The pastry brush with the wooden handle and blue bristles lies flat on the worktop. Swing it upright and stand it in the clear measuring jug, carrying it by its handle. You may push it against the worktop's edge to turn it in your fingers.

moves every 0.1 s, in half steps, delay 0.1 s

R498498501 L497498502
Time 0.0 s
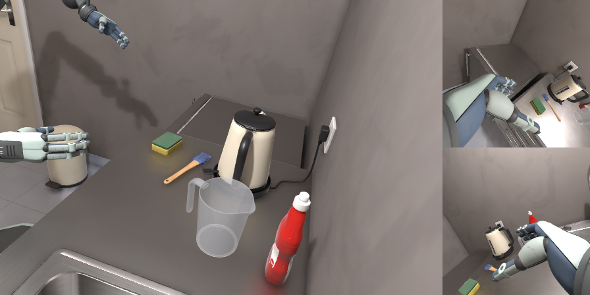C531 R436583383545520587589483457081t513490603i518589604m503590605r489590602e336544357 L419568524552535422433460437080t513510603i518411604m503411605r489410602e317530578

Rm500499500
Ri498500500m500484499r500491501
R496498500i496500500m500463488r500464495 L497500499
Ri496500500m501452468r502446473
Ri497500500m502463463r502456456
Rm502483472r502479460
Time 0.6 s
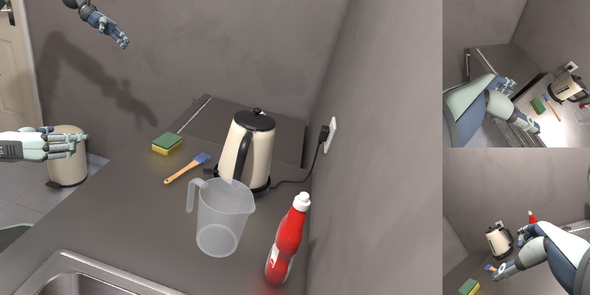C531 R436583383545520587589483457063t513490603i514589604m504541578r491537579e336544357 L419568524552535422433460437080t513510603i518411604m503411605r489410602e317530578

hold
Rm500499494
Rm500500496r500500497
R507508508498500501500t500503501i500497501
R519524522494502506500t500507501i500493501
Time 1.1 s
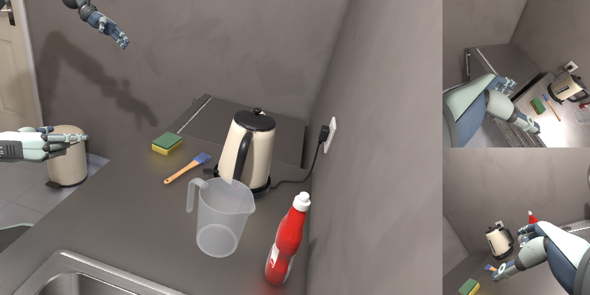C531 R437584383545520587589483457060t513490603i513588604m505537563r491534556e337544357 L419568524552535422433460437080t513510603i518411604m503411605r489410602e317530578

R537540537487504510500t500509499i500490498
R551552550481504515500t500511494i500490493
R559558557478504519500t500511489i500491489
R561558556475506521500t500511488i500491489
R559554557473508522500t500510491i500491493
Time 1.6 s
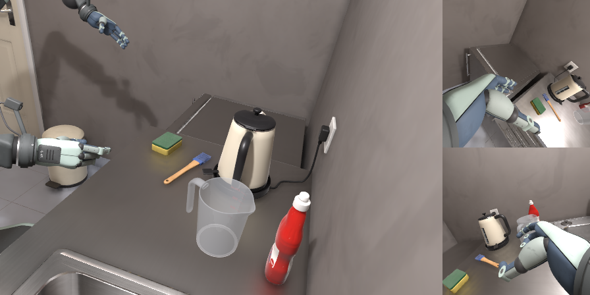C531 R451598395544540580589488456035t513507595i513571595m505537563r491534556e353544354 L419568524552535422433460437080t513510603i518411604m503411605r489410602e317530578

R556550556473508522500t500509495i500491496
R555550554473508522500t500505499i500495499m500500499r500500499e587508504
R557550553473508522500t500502500i500499500m500500499r501500500
R557552553474508524500t500501500i500498500
R558554555473510522500t501509498i502490497m500500499r500500499
